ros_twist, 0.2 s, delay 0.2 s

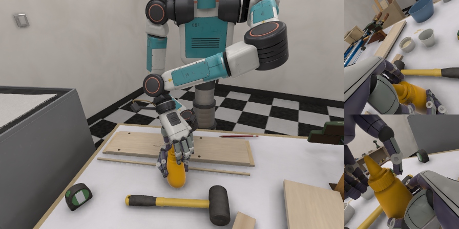R 471 -66 60, 82 38 -42, 42 -91 0, 53, tips 15 13 123, 22 80 123, 4 82 123, -12 84 120, -28 78 107. L 475 -65 137, -1 -1 -100, -72 -69 1, 55, tips 15 -13 122, 21 -83 123, 4 -83 122, -13 -83 120, -27 -84 106. Camera 933 46 555, -84 -20 -50, -20 98 -5

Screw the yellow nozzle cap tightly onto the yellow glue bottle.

right_twist: {linear: {x: 0.000, y: 0.000, z: 0.000}, angular: {x: 0.00, y: 0.00, z: 0.00}}
right_gripper: {position: 0.038}
right_thumb: {thumb_x: 0.000, thumb_y: 0.000, thumb_z: 0.000}
right_index: {index_x: 0.000, index_y: 0.000, index_z: 0.000}
right_middle: {middle_x: 0.000, middle_y: 0.000, middle_z: 0.000}
right_ring: {ring_x: 0.000, ring_y: 0.000, ring_z: 0.000}
right_little: {little_x: 0.000, little_y: 0.000, little_z: 0.000}
left_twist: {linear: {x: -0.002, y: -0.001, z: -0.001}, angular: {x: 0.00, y: 0.01, z: 0.04}}
left_gripper: {position: 0.055}
left_thumb: {thumb_x: 0.000, thumb_y: 0.000, thumb_z: 0.000}
left_index: {index_x: 0.000, index_y: 0.005, index_z: -0.001}
left_middle: {middle_x: 0.000, middle_y: 0.000, middle_z: 0.000}
left_ring: {ring_x: 0.000, ring_y: 0.000, ring_z: 0.000}
left_little: {little_x: 0.000, little_y: 0.000, little_z: 0.000}
